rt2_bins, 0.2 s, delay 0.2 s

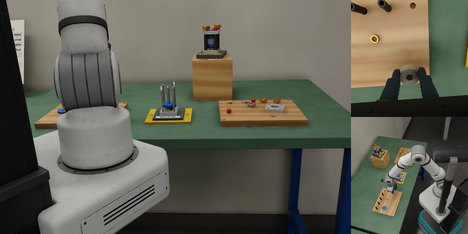R 352 345 96, 0 1 -100, 56 -83 -1, 30. Base. Camera -334 -543 383, 72 61 -33, 63 -78 -4

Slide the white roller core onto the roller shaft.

0 157 98 142 128 128 128 254 128 128 128
